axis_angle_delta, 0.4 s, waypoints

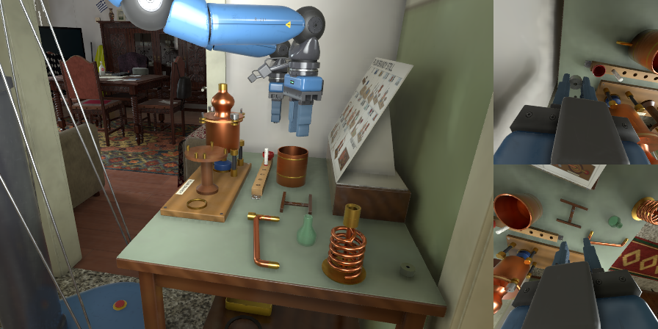R 640 -68 988, 0 -1 -100, 25 -97 1, 30. L 642 304 932, 0 0 -100, -24 -97 0, 24. Base. Camera 473 -802 1176, 6 93 -35, 100 -6 2

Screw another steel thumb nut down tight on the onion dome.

right position: 0.0 0.0 0.7; rotation: -0.26 0.97 -0.01 0.1
left position: 0.0 0.0 0.7; rotation: 0.55 -0.70 -0.46 0.2; gripper: 0.0
base: 0.0 0.0 0.0
